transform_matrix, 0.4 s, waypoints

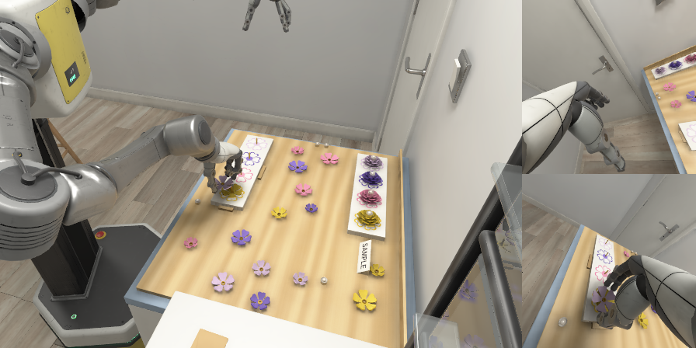R 496 -218 79, 0 1 -100, 65 76 1, 52, tips 13 15 134, 26 82 136, 7 82 135, -10 43 68. L 643 189 336, 0 0 -100, -100 0 0, 104, tips 9 10 133, 25 -112 135, 6 -113 135, -11 -113 131. Base. Camera 524 -952 702, 8 77 -64, 100 -9 1
right matrix: -0.758 0.653 0.002 0.496 0.653 0.758 0.007 -0.218 0.003 0.007 -1.000 0.079; gripper: 0.052; thumb: 0.013 0.015 0.134; index: 0.026 0.082 0.136; middle: 0.007 0.082 0.135; ring: -0.010 0.043 0.068
left matrix: 0.000 -1.000 -0.003 0.643 -1.000 0.000 0.002 0.189 -0.002 0.003 -1.000 0.336; gripper: 0.104; thumb: 0.009 0.010 0.133; index: 0.025 -0.112 0.135; middle: 0.006 -0.113 0.135; ring: -0.011 -0.113 0.131
base: 0.000 0.000 0.000

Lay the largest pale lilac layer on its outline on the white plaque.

right matrix: -0.489 0.872 0.006 0.560 0.872 0.489 0.007 -0.086 0.003 0.008 -1.000 0.078; gripper: 0.049; thumb: 0.012 0.017 0.134; index: 0.026 0.081 0.136; ring: -0.011 0.043 0.068
left matrix: 0.000 -1.000 -0.002 0.643 -1.000 0.000 0.001 0.189 -0.001 0.002 -1.000 0.336
